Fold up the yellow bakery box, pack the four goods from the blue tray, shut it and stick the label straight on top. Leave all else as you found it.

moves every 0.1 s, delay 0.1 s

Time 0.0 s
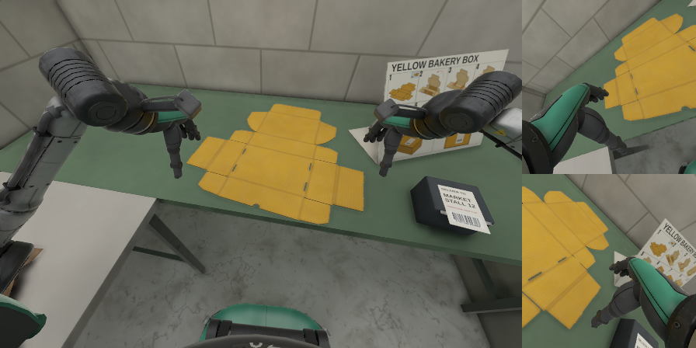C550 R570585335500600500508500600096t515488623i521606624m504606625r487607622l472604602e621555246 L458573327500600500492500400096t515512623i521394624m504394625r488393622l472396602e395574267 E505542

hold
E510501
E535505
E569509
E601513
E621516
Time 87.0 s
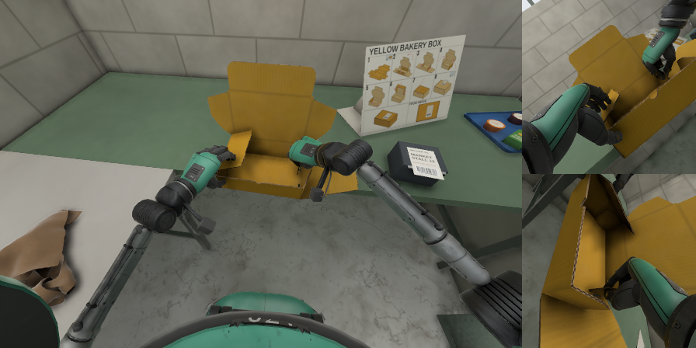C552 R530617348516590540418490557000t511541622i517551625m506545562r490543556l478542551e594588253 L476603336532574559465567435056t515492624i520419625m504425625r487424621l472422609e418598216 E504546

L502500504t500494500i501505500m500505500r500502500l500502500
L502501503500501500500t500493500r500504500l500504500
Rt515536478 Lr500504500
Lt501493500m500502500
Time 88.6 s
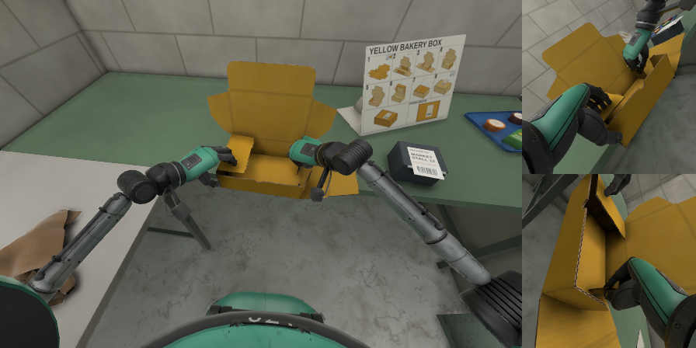C552 R530616348516590540418490557000t511541622i517551625m506545562r490543556l478542551e594588253 L474605335535587534436549441059t515494625i521418625m503422625r488426621l472423609e394585237 E504546

L495509509496520503500t500511500i500487500m501478500r500478500l500481497e493489529
L497510511497520502500t500506500m501479499r500486500l500487496
L498509511498520502500t500500499m500486499r500487499
L498510511498520502500i500498500m500496499r500492499
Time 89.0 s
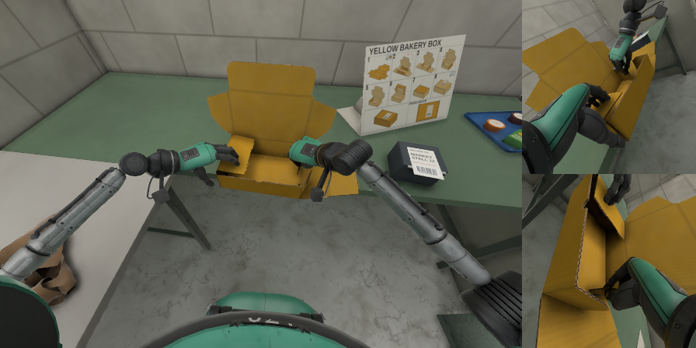C552 R530617348516590540418490557000t510541622i517551625m506545562r490543556l478542551e594588252 L472608337540590520420544460088t515505625i521405625m505399625r488405622l473405607e394583248 E504546

L498512511498519504500m499505500
L498514511498517507500i501500500m500508501r500501500
L499511507498511506500r500504501
Lm500505501r500505501
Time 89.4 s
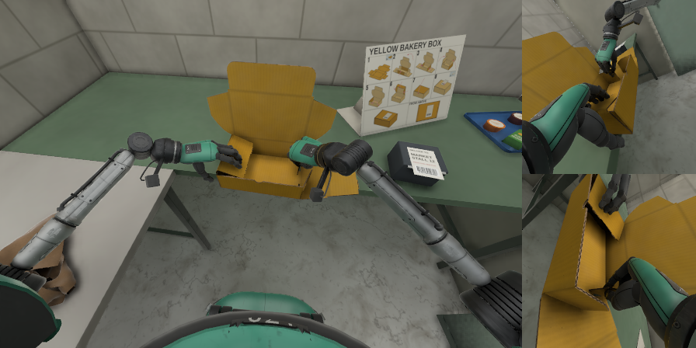C552 R530617348516590540418490557000t510541622i517551625m506545562r490543556l478542551e594588252 L471613341538592508409538482086t515503624i521403625m504401624r488399621l473406607e399583260 E504546

Lr500504501
Lm500504501r500504501
Lr500504500
Lr500504500
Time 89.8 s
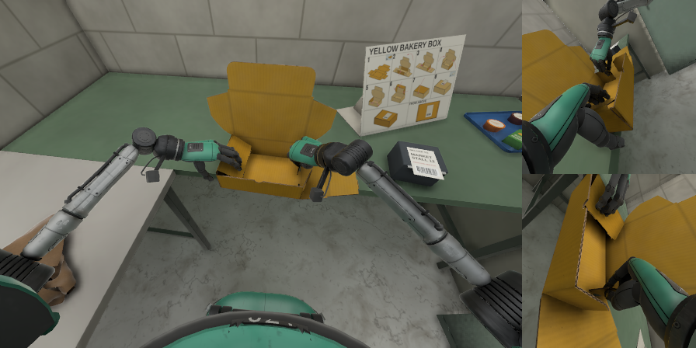C552 R530617348516590540418490557000t510541622i517551625m506545562r490543556l478542551e594588252 L471613341537593507409538483085t515503624i522403625m504403625r487402622l473406607e399583260 E504546

hold
Rt512536478 Lt500497500i499502500l499502501
L498503503497503504500t500493500i499506500m500501500r500501500l499506502
L497504505494509508500i500506500m500499500
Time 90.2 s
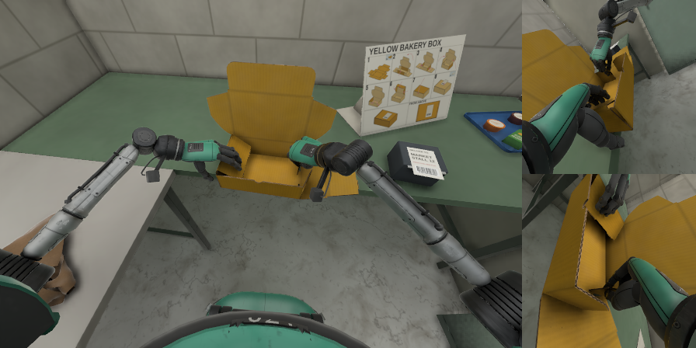C552 R530617348516590540418490557000t510541622i517551625m506545562r490543556l478542551e594588252 L471613341536593506409537484082t515501624i521404625m504404625r487403621l473408608e399583261 E504546

L499504508492512511500t500493500i500506500l500499500
L503505509490513512500t500494500i500506500l500499500
L506505509489513512500t500494500i500501500
L506504509489512511500t500494501
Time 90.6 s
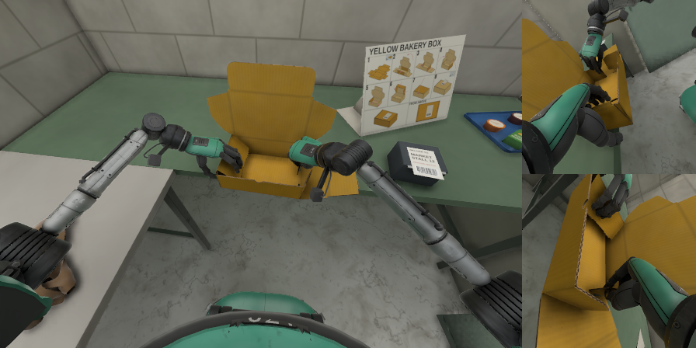C552 R530617348516590540418490557000t511541622i517551625m506545562r490543556l478542551e594588253 L471615343522597490402522497071t515493624i521411625m504403625r487403621l473408608e407579276 E504546

L505503508489510510500t500495501l500499500
L504503506490508509500t500496500
L502503504491506509500
L500504503491504508500t500498500
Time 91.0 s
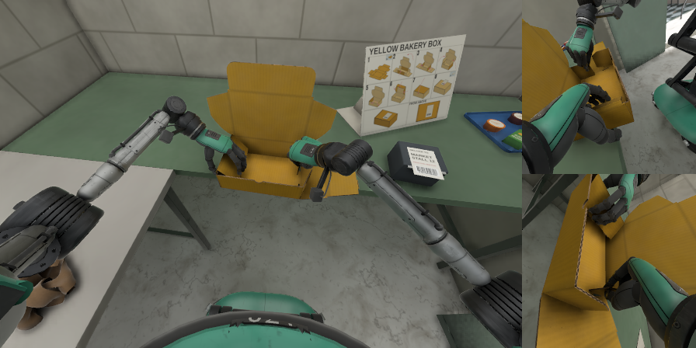C552 R530617348516590540418490557000t511541622i517551625m506545562r490543556l478542551e594588252 L472616345506596474401509509066t515487625i521410625m504403625r487403621l473407608e416574287 E504546

L500503503491503508500t500498500
L500503503492503507500t500498500
L500503502492503507500t500498500
L499504502491503507500t500498500
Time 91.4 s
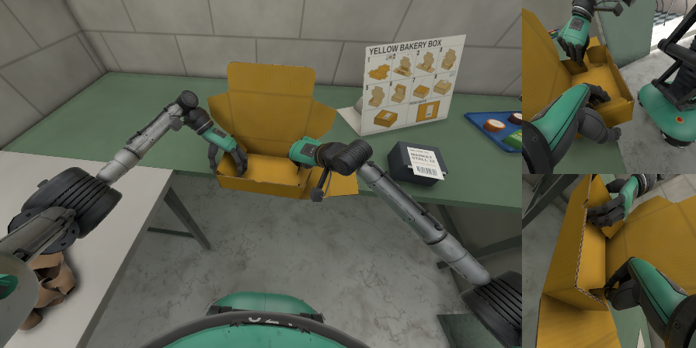C552 R530617348516590540418490557000t511541622i517551625m506545562r490543556l478542551e594588252 L471616345495592462401500513064t515485624i521410625m504403625r487403621l473406608e424570293 E504546

L499504502494502506500
Lt500498500l499499500
L500502501499500501500
hold
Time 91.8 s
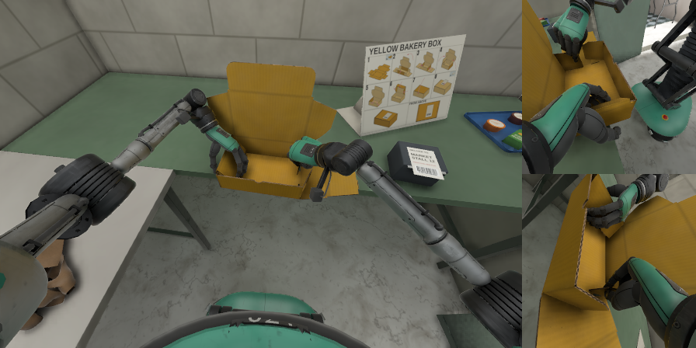C552 R530617348516590540418490557000t511541622i517551625m506545562r490543556l478542551e594588253 L471617345488589456401494516062t516483625i521410625m504403625r487403621l473405607e428568295 E504546

Lt499499500
Lt499499500
Lt500498500i500507501m500508500r500507500l500505502
Rt513536478 Lt502484500i500516500m500517500r500518500l497503501
Li500515500m499512502r498515502
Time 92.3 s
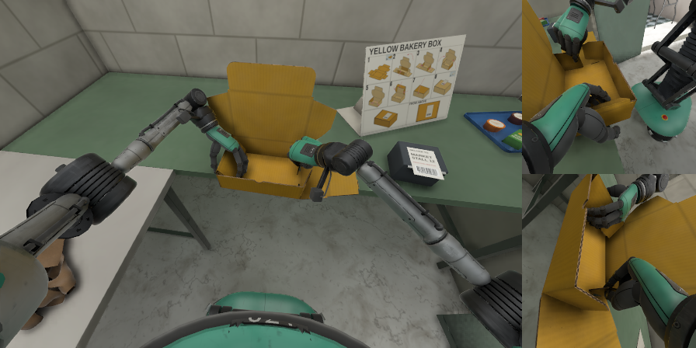C552 R530617348516590540418490557000t511541622i517551625m506545562r490543556l478542551e594588253 L471617345488589456401494516057t515481625i521412625m504407625r487407621l472407608e428568295 E504546

Lm498509503r497512502
Lm497509503r496511502
Lt500494499m499511502r496513501
Lt501489497i500503500m501513500r498515499
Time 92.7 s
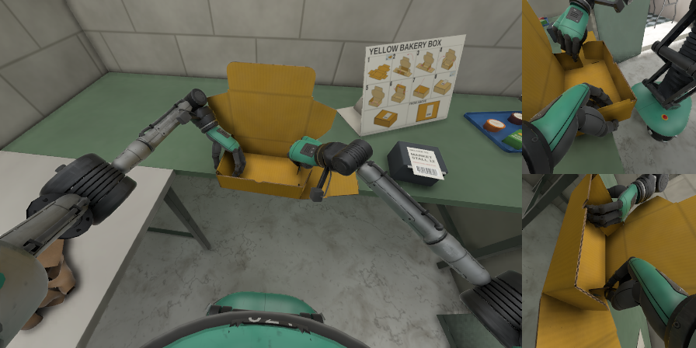C552 R530617348516590540418490557000t511541622i517551625m506545562r490543556l478542551e594588253 L471617345488589456401494516032t516469625i521425625m501420629r483421624l470412610e428568295 E504546

Lt502488496m502513498r501516498
Lt502488496m501509498r501513498
L500501501
Lt499498500r501508498l502499500
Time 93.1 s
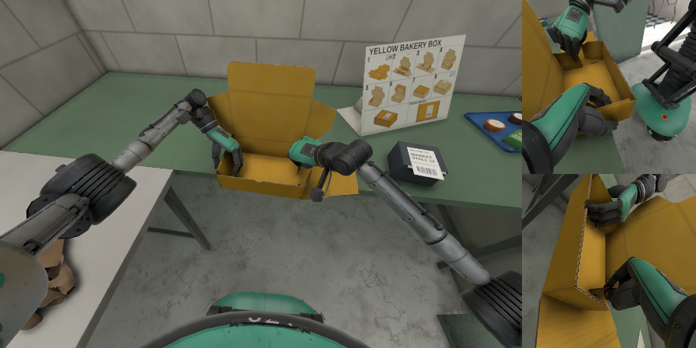C552 R530616348516590540418490557000t511541622i517551625m506545562r490543556l478542551e594588252 L471617345488589456401494516023t517467624i521427625m503431628r482430624l469412610e428568295 E504546

Lr501510498
Lt499495499r501511498
Lt499491498m500505499r502512497
Lt499488496i500509501m501510497r506510498l500498499
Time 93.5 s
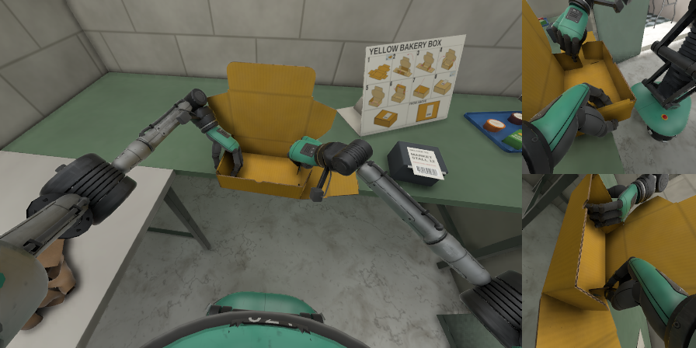C552 R530616348516590540418490557000t511541622i517551625m506545562r490543556l478542551e594588253 L471617345488589456401494516024t516468625i521427625m503433628r481433624l468413610e428568295 E504546

Lt500485495i501509501m502515496r506512498l499513502
Lt500485495i501509501m502515495l500518503
Lt500484494i500511499m501516493l500518502
Lt499483494i499512498m501517491l503514500
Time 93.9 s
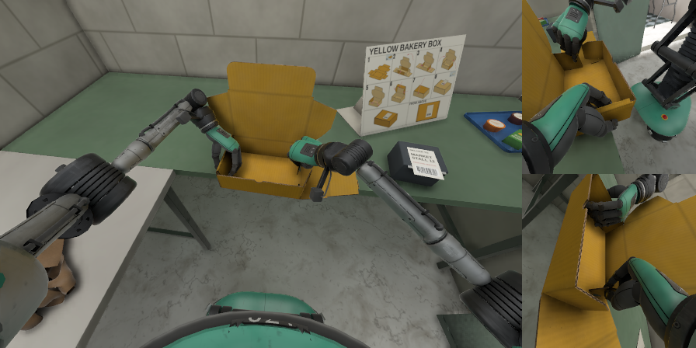C552 R530616348516590540418490557000t511541622i517551625m506545562r490543556l478542551e594588252 L471617345488589456401494516014t516467624i522436627m504440627r486439624l467427612e428568295 E504546

Lt499482493l502508499
Lt499480492i499509497r502507498l503506499
Lt499478492i499513496r502507497l503505498
hold
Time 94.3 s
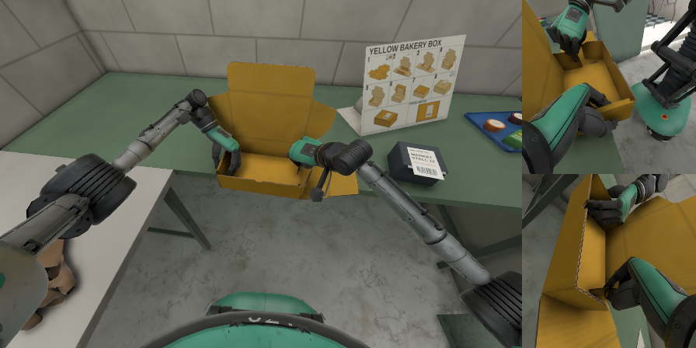C552 R530616348516590540418490557000t511541622i517551625m506545562r490543556l478542551e594588252 L471617345487589456402494516008t516467624i521444625m505443625r487442623l470438612e428568295 E504546

Lt496498500i500504498r501506497l502504498
Lt496497500i499505497r501507498l502504498
Lt496494500r502508497
Lt498490499i499507496r502508497
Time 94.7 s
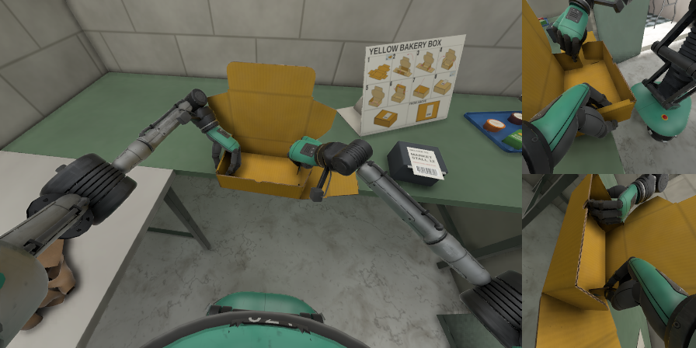C552 R530616348516590540418489557000t511541622i517551625m506545562r490543556l478542551e594588252 L471617345488589456401494516009t513471625i521447624m505446624r489445622l473444609e428568295 E504546

Lt502490498i500498501m499502499r501505498l500500501
R501511501 Lt504474491i500505498r498502499l499503501
R501509502t514536478i510462473 Lt507459481i499514494m499507497r498504498
R501508502 Lt508452473i499521489m500512494r499507497l501503499
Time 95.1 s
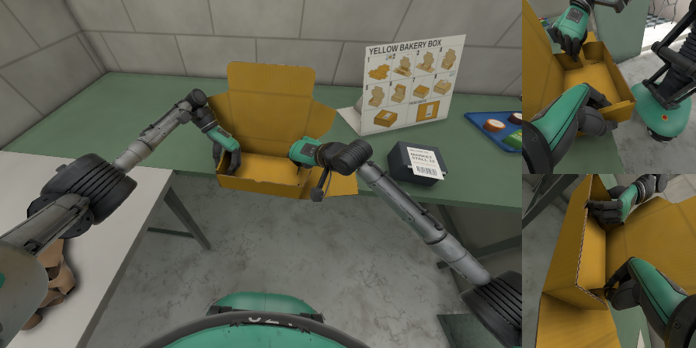C552 R530616348516590540418490557000t511541622i517551625m506545562r490543556l478542551e594588253 L471617345488589456401494516007t513468625i520447624m504445625r489444622l472445610e428568295 E504546

Lt508455474r500508497l502504498
Li500521490m501512494l502505498
Lt507456475i499521489r501507497l502503499
Lr501507497
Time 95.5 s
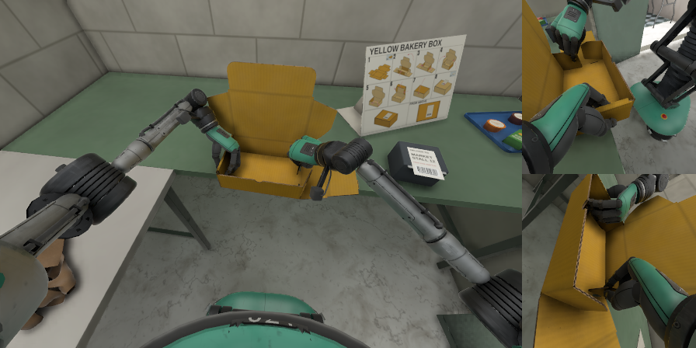C552 R530616348516591539418490557000t512541622i517551625m506545562r490543556l478542551e594588253 L471617345487589456402494517003t514465625i521448624m502447624r487446622l472446609e428568295 E504546

Li498520489l502503499
Rt512534481i509465477
R502507501t505517493i503483492 L501503501
R502505501t500499500i500501500 L501507501
R501504502 L501511501
R501501502t500498500i499501500 L500514501m503511493l501502499
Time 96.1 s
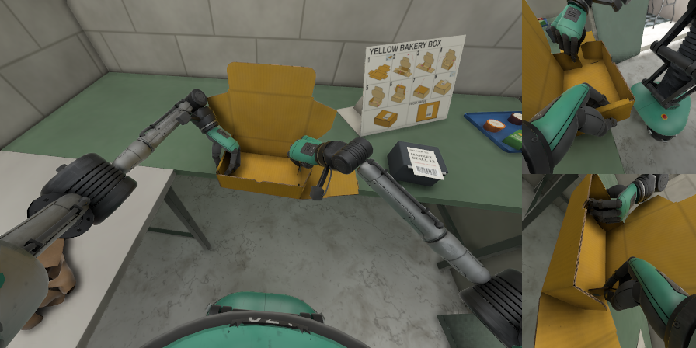C552 R530616348516591539418491557000t511539622i517553625m506545562r490543556l478542551e594588254 L471617345488589457402494517003t514466625i521449624m502448624r487447622l473447609e428568296 E504546

R501491501498500502500t501498500i500501500 L500515501t507454473i498518490m503509495
R502479500497499504500t501497500i499503500
R502471498497499506500t502489501i498513499m500499505r500498503l500498504
R503469497496500508500t502485502i498518500m500499504r500497504l500499503
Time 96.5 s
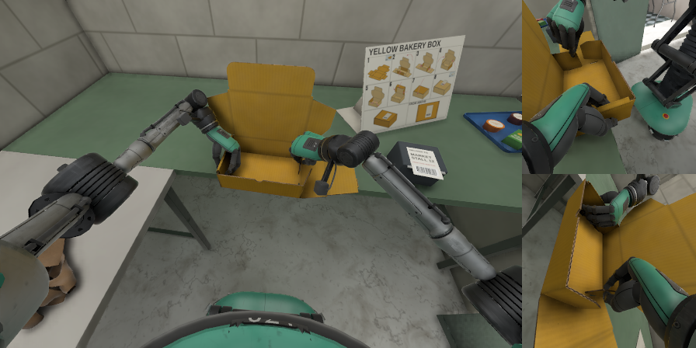C551 R531609347512593536418488556001t512534623i516557625m506544563r490542557l478541551e596586255 L471618346488590458402495517003t516466625i522449624m505447624r487447622l474447609e429568296 E504546

R504474493497502511500t502481501i499520500m500499508r500498506l501498506
R506481489498505515500t502484501i500516501m500500505l501499503
R507490485499507517500t501490500i500510500l500500502
R507495485500507518500t501496500m500500504r500500502l500500502
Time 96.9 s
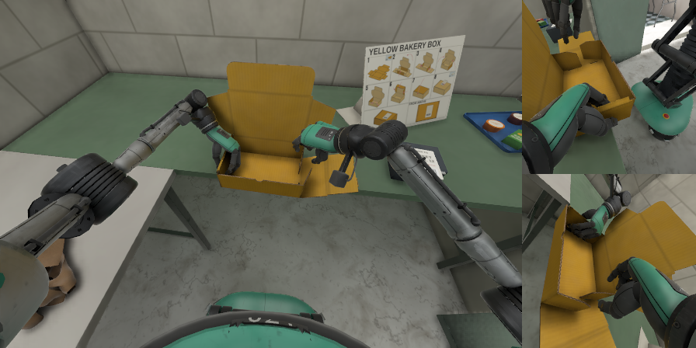C551 R532600342495594534426474562032t514514624i515579626m506544571r490540563l478539556e600585249 L471618346488590458402495517003t516466625i522449624m505447624r487447622l474447609e428568296 E504546

R507497485501507517500r500500502
R508498485501508517500r500500502
R507504487500507515500r500500502l500500502
R506514491500506513500
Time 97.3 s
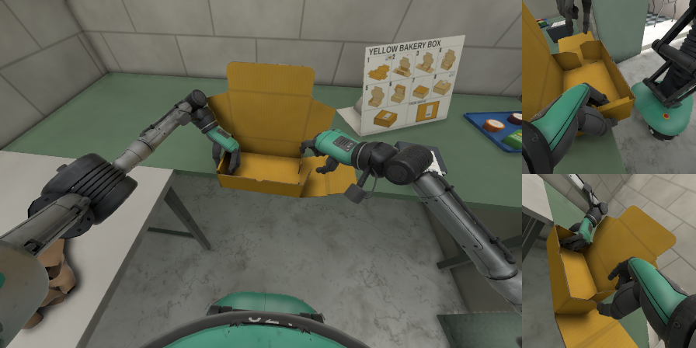C551 R534599335477590537441457568033t515514624i515580625m506543574r490540565l478539558e604587234 L471618346488590458402495516003t516466625i522449624m505447624r487447622l474447609e428568296 E504546

R503523497500504508500l501500501
R500528504500501504500
R494522512503497503500
R487512518505494504500
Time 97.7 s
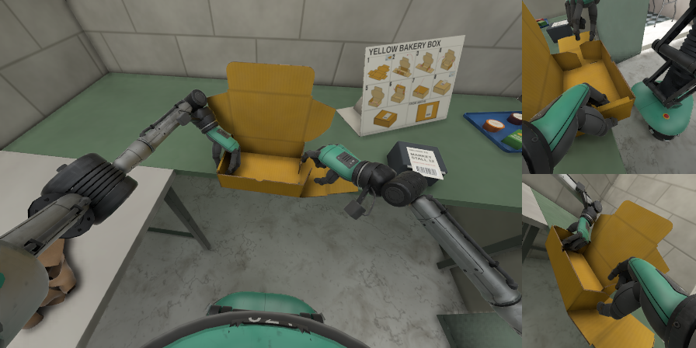C551 R533608334469587539446450568033t515514624i515580625m506543574r490540566l479539559e603588229 L471618346488590458402495516003t516466625i522448624m505447624r487447622l474447609e428568296 E504546

R481503519506493505500
R477500515505492505500
R474500508503492503500
R472501502501492500500
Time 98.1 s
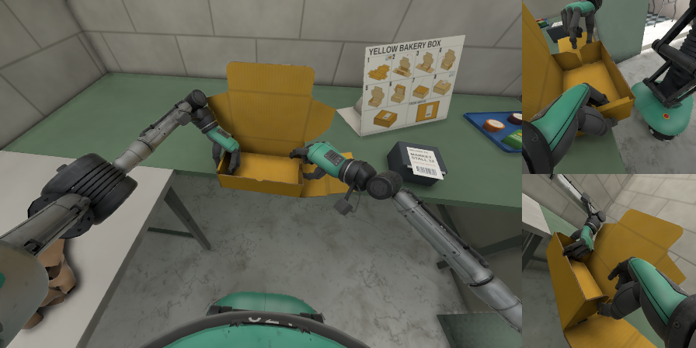C551 R524608339459582541443442558034t515513624i515580625m506543574r490540566l479539559e601588236 L471618346488590458402495516003t516466625i522448624m505447624r487447622l474447609e428568296 E504546

R474501497499493499500
R478502493498494499500
R480503490498494499500e492506502
R482503490498495498500e493505500
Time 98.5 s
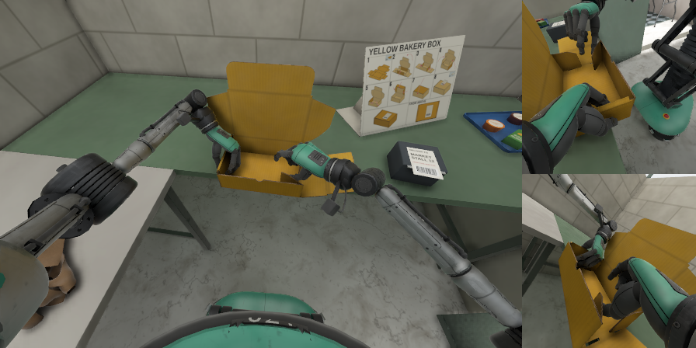C551 R514608336457583536436444553034t514513624i515580625m506543574r490540566l479539559e598590240 L471618346488590458401495516003t516466625i522448624m505447624r487447622l474447609e428568296 E504546

R494501498499499499500
R510498510500503501500t502500501
R524497516501507502500t503500501
R529495515502508503500
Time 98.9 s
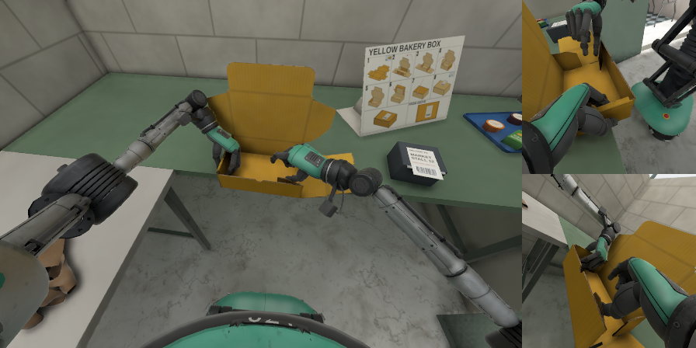C551 R516607337458583537438444555033t515513625i515580625m506543574r490540566l479539559e598590239 L471618346488590458402495517003t516466625i522449624m505447624r487447622l474447609e429568296 E504546

R531490508501508501500
R531485501498509499500t500500499
R531478494495509495500
R531472489493508491500
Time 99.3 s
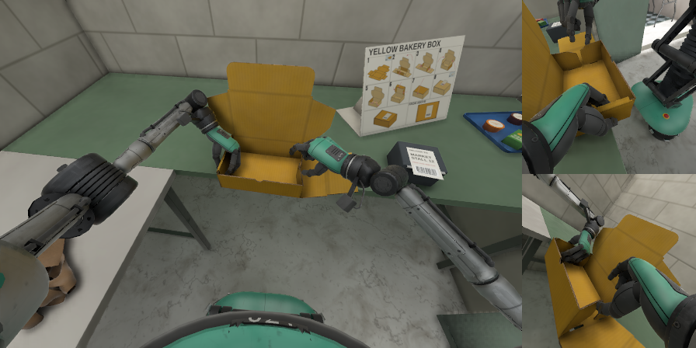C551 R529601337464584541444446563033t516514624i515580625m506543574r490540566l479539559e603587234 L471618346488590458402495517003t516466625i522449624m505447624r487447622l474447609e428568296 E504546

R531471488492506488500t499500500
R529475490492505487500e517482503
R521484495494503491500
hold
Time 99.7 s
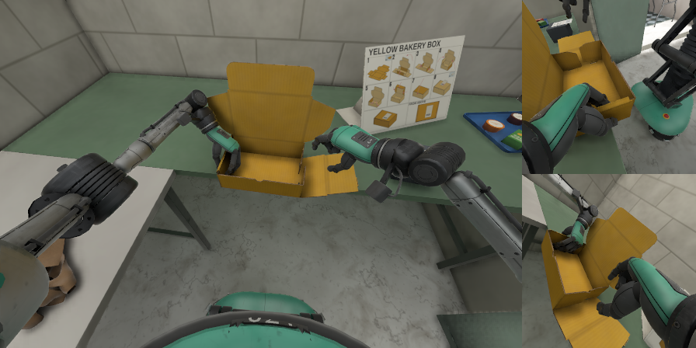C551 R542590332481592535442461572033t515513624i515580625m506543574r490540566l479539559e610580233 L471618346488590458402495516003t516466625i522448624m505447624r487447622l474447609e428568296 E504546

R502500502498500499500
R500502503
hold
hold
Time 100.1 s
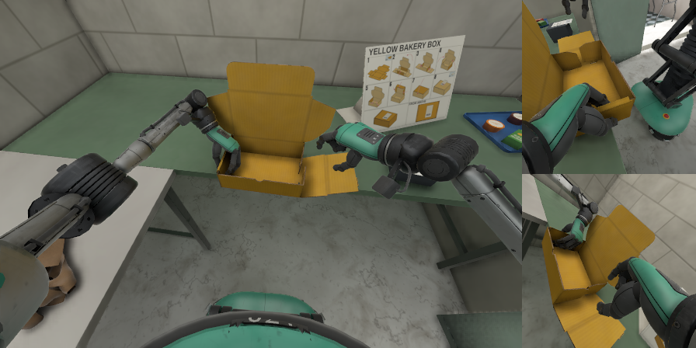C551 R542590332482592533442462572033t515514624i515580625m506543574r490540566l479539559e611580234 L471618346488590458402495516003t516466625i522448624m505447624r487447622l474447609e428568296 E504546

Rt500498501i500502501m500500502
Rt500492501i502509501m499502515r500499506l500499503
Rt500483501i504518501m498519539r499505532l502496516
Rt500479499i505518500m498543547r497534553l498514541
Rt500483497i504515497m499553533r497564546l493549544
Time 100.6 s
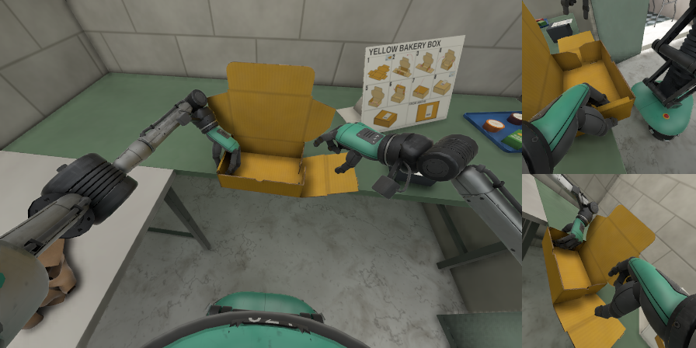C551 R542590332482592533442462572067t515497625i518598626m504560613r489545599l480536579e610580234 L471618346488590458402495516003t516466625i522448624m505447624r487447622l474447609e428568296 E504546

Rm500540513r499560523l490564526
Rm500525501r500531503l494545504
Rr500512498l499522494
Rt500499500r500505499l501508496
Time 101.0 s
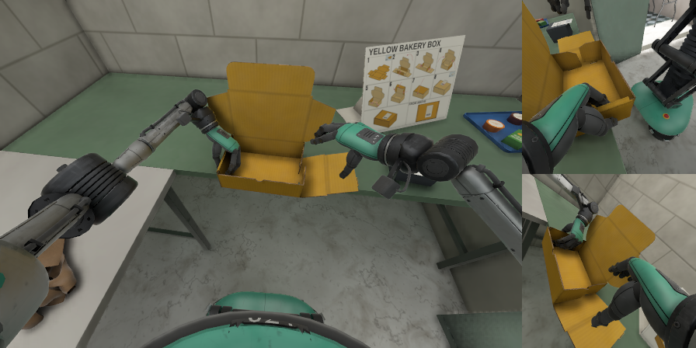C551 R542590332482592534442462572096t515488623i520601626m504604625r488602622l472596606e610580234 L471618346488590458402495516003t516466625i522448624m505447624r487447622l474447609e428568296 E504546

Rm500502500 Lt505457476i497517491m500508496r501505498l499501500
Rl500505497 Lt504463482i497514494m500506497r501504498
L500513500t503468486i498511495m499505498
Lt502471488i499510496m499504498r500503499
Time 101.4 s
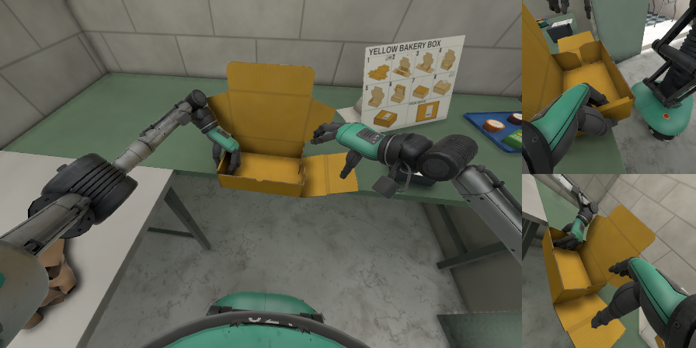C551 R542590332482592534442462572096t515488623i520601626m504606625r488607622l472603603e611580234 L471618346488590458402495516003t516466625i519448624m505447624r488446622l473447609e428568296 E504546

Lt502473489i502509496
Lt501475491i500508497m500504499r500503499
Lt501476491m500503499
Lt500477492i499507497
Lt500478492
Lt500480493i499506498m501502499
Lt500482494i499504498r500502499
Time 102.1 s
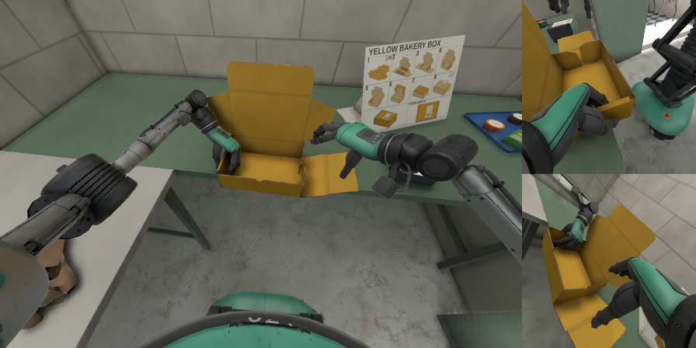C551 R542590332482592533442462572096t515488623i520601626m504606625r488607622l473602604e610580234 L471618346488590458401495516005t517466625i521447624m505446624r487446622l474447609e428568296 E504546

Lt499484495i500503499m500501499l499500500
Lt499486496m500501500
Li500502499
Lt499487496m500501500
L499512498r501501500
Lt498488497i500502500
hold
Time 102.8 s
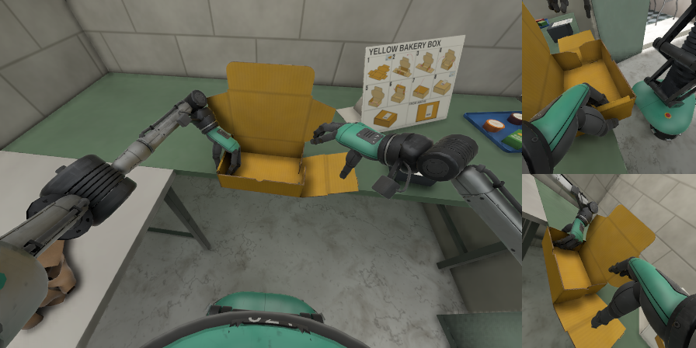C552 R542590332482592533442462572096t515488623i520601626m504606625r488607622l473602604e610580233 L471618346488591459401494516005t517467625i521447624m504446625r488446622l474447609e428568295 E504546

Lt499484495i499504499r500502499
L499509498t501471488i499511495m500505497r500504498l499501500
L499506498t503457477i498518490m500509495r500505498
L500504499t504454473i499520489m501510494r501506497l500502499
L499502499
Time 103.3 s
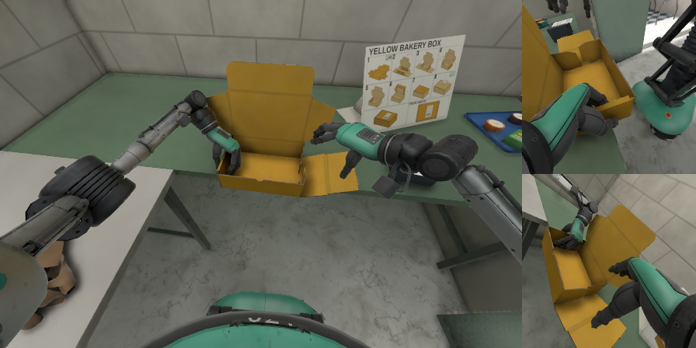C552 R542590332482592533442462572096t515488623i520601626m504606625r488607622l473602604e610580233 L471618346488591459401494516003t517465625i522447624m503446624r487446622l473447609e427569295 E504546

Lt504456474i497521489m501511494
L498502499
hold
hold
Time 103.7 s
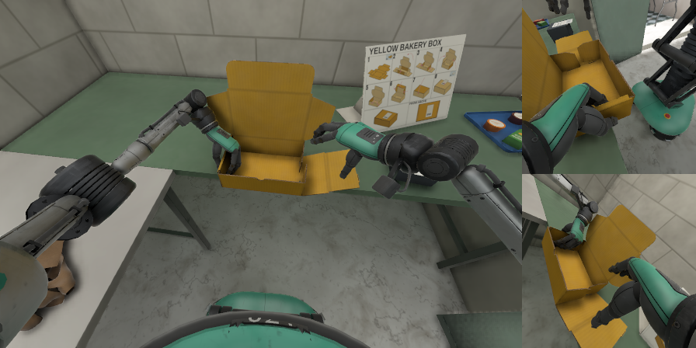C552 R542590332482592533442462572096t515488623i520601626m504606625r488607622l473602604e610580233 L471618346488590458401495516003t517464624i521447625m504446624r488446622l473447609e428568295 E504546

hold
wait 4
L498506498
L498510498
L498512498
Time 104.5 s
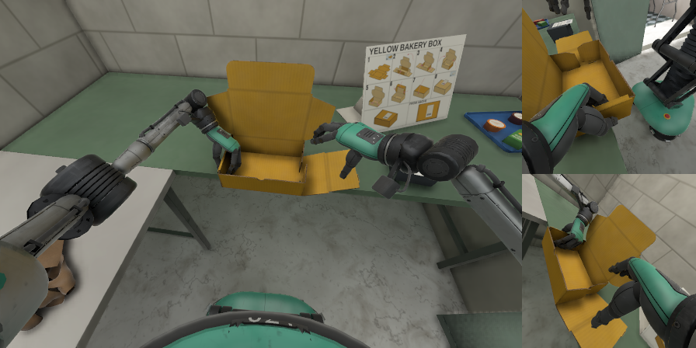C552 R542590332482592533442462572096t515488623i520601626m504606625r488607622l473602604e610580233 L471618346488590459401495516003t517464624i521447625m504446624r488446621l473447609e428568295 E504546

L498515498
L498518498
L498520498
L497520498
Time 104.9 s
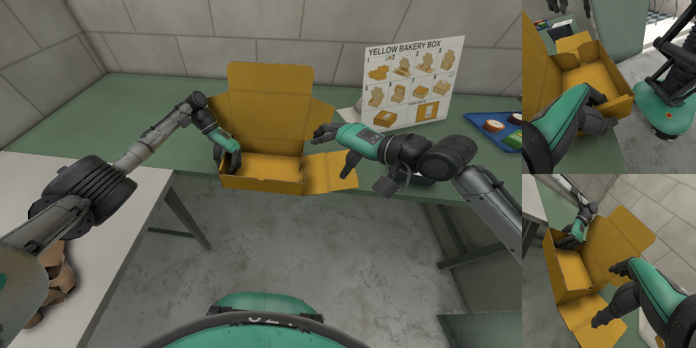C551 R542590332482592534442462572096t515488623i520601626m504606625r488607622l473602604e610580234 L471619347489591460401495517003t518465624i522447624m504447624r488447621l473447609e428569296 E504546

L497520498t504456474m501510495r500505498l500501500
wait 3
L497519498t502461480i498517492m501508496r501504498
Lt501467484i498514493m501507497r501503499
Lt500470487i499512495m501506498
L498519498t500473489i500511495m500505498r500502499l499500500
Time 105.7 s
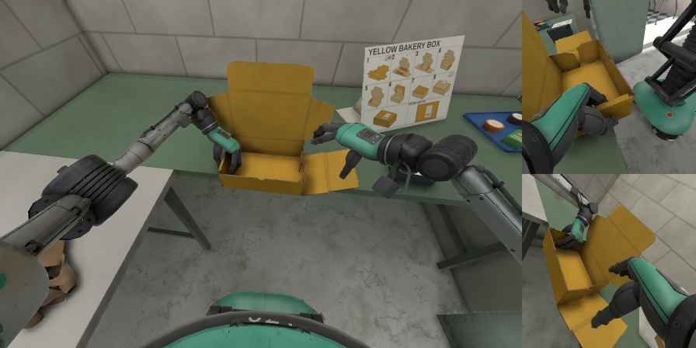C551 R542590332482592534442462572096t515488623i520601626m504606625r488607622l473602604e610580234 L471619347489591460402495517003t518465624i520447624m504446624r488446621l473447609e428569296 E504546

Lt500475490i500510496m500504498
Lt499476491i498509496
Lt499477492i498508497m500504499
Lt499478492r500502499
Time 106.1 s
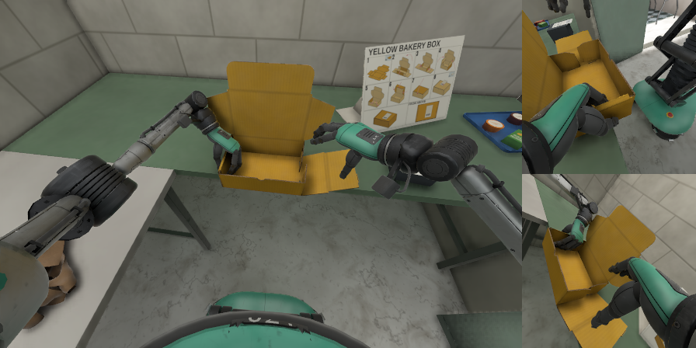C551 R542590332482592534442462572096t515488623i520601626m504606625r488607622l473602604e610580234 L471619347489591461401495516004t519465625i521447624m504446624r488446621l473447609e428569296 E504546

Lt499479492m500503499
Li500508497
Lt498482494i500506498r500501500
Lt498484495i500505498m500502499
L497519498t497486496i499504499
